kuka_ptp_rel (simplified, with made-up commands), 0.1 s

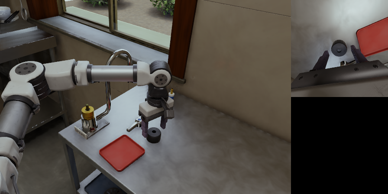R joints -57 100 87 99 80 92 57, 750 64 47, 0 0 -100, -99 16 0, 70. Torso joints 532. Base. Camera 306 -305 584, 60 56 -57, 71 -70 5

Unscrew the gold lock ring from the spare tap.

PTP_REL {A1 -1.80, A2 0.52, A3 -1.48, A4 0.92, A5 -0.77, A6 1.12, A7 5.04}
GRIP(60.4)
